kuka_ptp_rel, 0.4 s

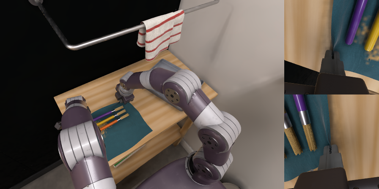R joints -10 19 38 76 -6 31 -74, 541 -119 28, 28 -1 -96, 96 -3 28, 2. L joints -11 19 39 75 -4 31 -78, 546 107 28, 29 -1 -96, -96 3 -29, 2. Torso joints 633. Base. Camera 92 150 785, 45 -40 -80, -58 -81 8

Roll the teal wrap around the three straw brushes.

R: PTP_REL {A1 -1.34, A2 -9.54, A3 3.22, A4 8.21, A5 -3.89, A6 -4.36, A7 4.80}
R: GRIP(0.0)
L: PTP_REL {A1 -0.68, A2 -9.52, A3 3.15, A4 8.35, A5 -2.01, A6 -4.78, A7 2.57}
L: GRIP(5.1)
